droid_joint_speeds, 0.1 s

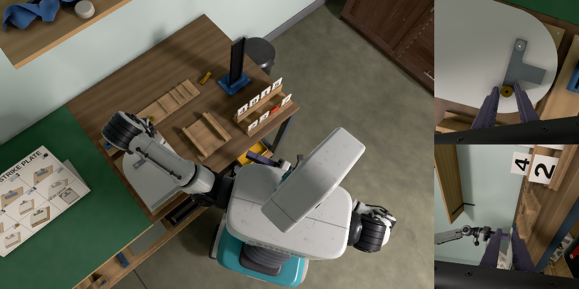R joints 21 32 -77 107 -7 11 -56, 301 144 102, 19 98 1, 1 1 -100, 22. L joints -11 131 -52 116 -47 24 150, 220 544 73, 0 0 -100, 18 98 0, 33. Torso joints 331. Base. Camera -155 145 1388, 34 10 -94, 27 -96 -1

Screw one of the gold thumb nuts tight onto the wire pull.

[0.00, 0.00, 0.00, 0.00, 0.00, 0.00, 0.00, 0.83, 0.00, 0.00, 0.00, 0.00, 0.00, 0.00, 0.00, 1.00, 0.000, 0.000, 0.000, 0.00]
